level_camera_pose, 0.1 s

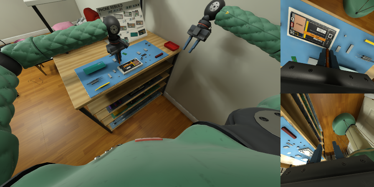R 306 349 574, -40 86 -31, 62 0 -79, 34. L -151 421 562, -1 100 0, -68 -1 -73, 12. Base. Camera 506, 0 83 55, 100 0 0
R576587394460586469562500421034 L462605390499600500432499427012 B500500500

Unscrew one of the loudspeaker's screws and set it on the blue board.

L462606390500600500473500404000
